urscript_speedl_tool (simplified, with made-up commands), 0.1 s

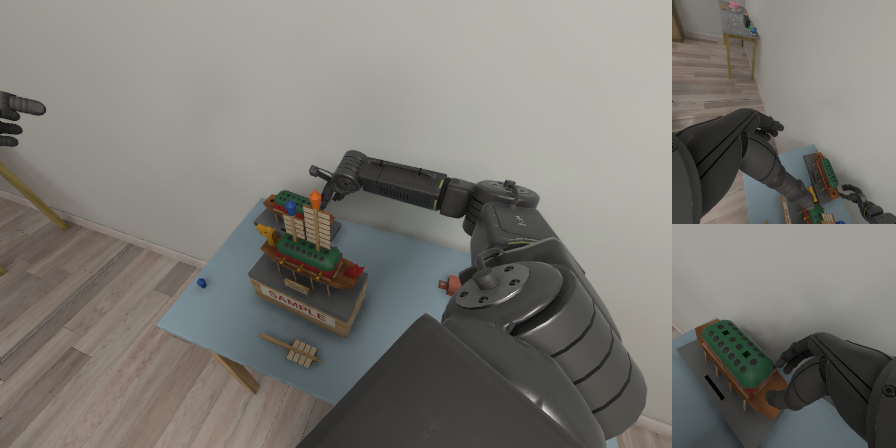R -35 538 577, -42 90 -10, 14 17 98, 32, tips 13 17 105, 20 61 106, 5 61 105, -8 34 56, -18 32 50. L -314 127 264, 54 58 61, 84 -33 -42, 81, tips 13 10 103, 18 -89 104, 3 -90 105, -11 -90 102, -24 -88 86. Base. Head -42 47. Camera 668, 0 74 68, 100 0 0

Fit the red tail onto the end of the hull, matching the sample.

right: speedl(in_tool([-0.191, -0.080, -0.061, 0.43, 0.35, -0.31]), a=5)
right: rq_move(175)
right: set_thumb([0.000, 0.000, 0.000])
right: set_index([0.000, 0.000, 0.000])
right: set_middle([0.000, 0.000, 0.000])
right: set_ring([0.008, -0.001, -0.010])
right: set_little([0.000, 0.000, 0.000])
left: speedl(in_tool([0.000, 0.000, 0.000, 0.00, 0.00, 0.00]), a=5)
left: rq_move(0)
left: set_thumb([0.000, 0.000, 0.000])
left: set_index([0.000, 0.000, 0.000])
left: set_middle([0.000, 0.000, 0.000])
left: set_ring([0.000, 0.000, 0.000])
left: set_little([0.000, 0.000, 0.000])
set_base([0.000, 0.000, 0.00])
set_head([0.00, 0.00])
